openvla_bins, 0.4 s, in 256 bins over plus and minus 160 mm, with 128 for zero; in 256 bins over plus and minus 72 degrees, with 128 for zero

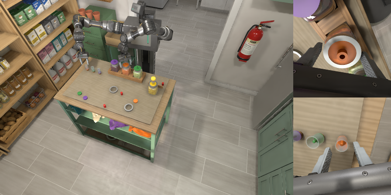R -630 -353 1798, 0 70 71, -100 -3 3, 52. L -205 -321 1722, 1 59 80, 92 -32 23, 90. Base. Camera 1341, -1 -59 -80

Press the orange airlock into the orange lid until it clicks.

128 128 128 128 128 128 120 128 128 128 127 80 63 209 128 128 128
